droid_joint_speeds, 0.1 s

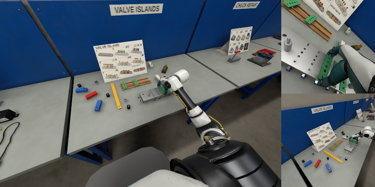R joints 13 42 109 37 -78 14, 496 -403 45, 1 0 -100, 100 -1 1, 81, tips 16 -1 125, 24 94 126, 6 94 126, -10 43 56, -22 42 51. Torso joints 332. Base. Head -23 46. Camera 88 -36 571, 61 -27 -74, -39 -92 2

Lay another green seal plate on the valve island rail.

[0.00, 0.00, 0.00, 0.00, 0.00, 0.00, 0.11, -0.006, -0.023, 0.000, -0.002, 0.022, 0.001, 0.000, 0.022, 0.000, 0.000, 0.000, 0.000, 0.000, 0.000, 0.000, 0.000, 0.000, 0.000, 0.00, 0.00, 0.00]
